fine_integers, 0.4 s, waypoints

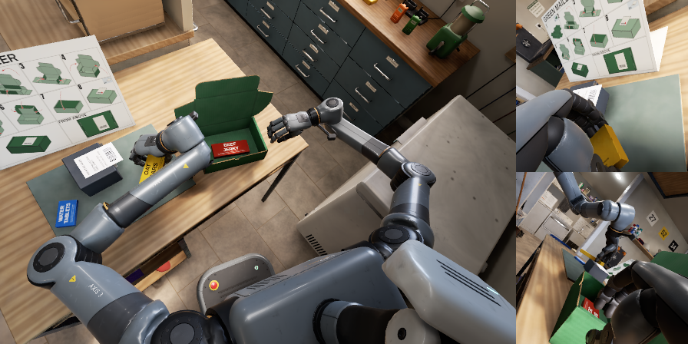R 545 -217 899, 3 54 -84, 5 84 54, 26, tips 17 25 123, 25 68 124, 6 68 125, -14 68 121. L 567 199 924, -5 2 -100, -52 -86 1, 48, tips 17 -14 124, 26 -79 125, 6 -78 125, -15 -77 120. Base. Camera 172 162 1645, 32 -32 -89, -35 -91 20
54481,-21677,89950,830,29971,8758,2610,1697,2536,12323,2545,6810,12426,560,6781,12460,-1448,6828,12111,56691,19853,92407,-30225,8429,766,4807,1692,-1415,12382,2649,-7924,12467,560,-7819,12512,-1529,-7704,12047,0,0,0

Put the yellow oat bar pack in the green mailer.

54476,-21698,89910,830,29972,8775,2615,1703,2493,12327,2528,6832,12430,560,6815,12464,-1495,6892,12115,59536,12693,92447,-31399,1749,292,3355,1765,-3318,12080,2597,-7130,12389,560,-6717,12277,-1547,-7513,12002,-2,0,3
